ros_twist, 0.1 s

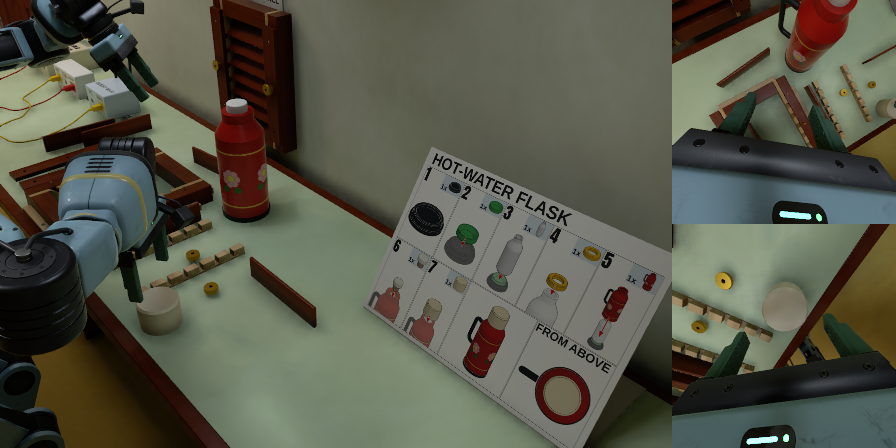R 332 -323 100, 0 2 -100, -68 -73 -1, 98. L 493 56 264, 42 -28 -86, -55 -83 0, 70. Base. Camera 121 -1189 740, 47 70 -54, 83 -56 0

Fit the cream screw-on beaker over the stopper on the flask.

right_twist: {linear: {x: 0.012, y: -0.026, z: -0.137}, angular: {x: -0.06, y: -0.01, z: 0.00}}
right_gripper: {position: 0.098}
left_twist: {linear: {x: 0.000, y: 0.000, z: 0.000}, angular: {x: 0.00, y: 0.00, z: 0.00}}
left_gripper: {position: 0.070}
cmd_vel: {linear: {x: 0.000, y: 0.000}, angular: {z: 0.00}}
